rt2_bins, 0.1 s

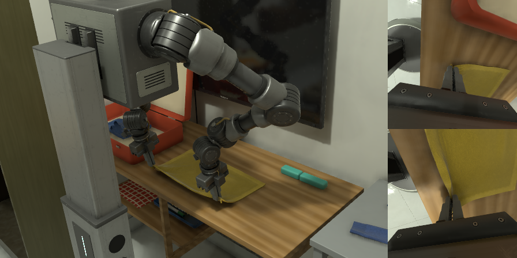R 262 -170 805, 20 3 -98, 98 0 20, 4. L 260 191 805, 20 -4 -98, 98 1 20, 3. Base. Camera -670 -1122 1727, 60 67 -44, 72 -69 -7

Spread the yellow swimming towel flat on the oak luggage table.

0 126 128 125 128 130 128 251 126 128 124 129 130 128 255 128 128 128
